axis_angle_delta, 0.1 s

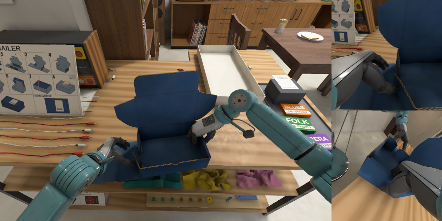R 490 -125 31, 1 0 -100, -6 100 0, 3, tips 15 37 124, 22 55 125, 5 57 124. L 441 127 42, 22 -57 -79, -89 -46 9, 61, tips 14 -8 125, 21 -85 125, 4 -85 125. Base. Head 0 46. Camera 151 0 554, 70 0 -72, 0 -100 0

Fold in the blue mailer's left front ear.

right position: -0.1 -0.1 -0.9; rotation: -0.62 0.77 0.15 0.4; gripper: 0.0; thumb: 0.4 2.8 -1.3; index: -0.2 -2.0 -1.0; middle: 0.0 -0.9 -0.4
left position: 0.8 -3.4 0.0; rotation: -0.16 -0.56 0.81 0.1; gripper: 6.0; thumb: 0.2 -0.1 -0.1; index: 0.0 0.0 0.0; middle: 0.0 0.0 0.1
base: 0.0 0.0 0.0
head: 0.1 0.0
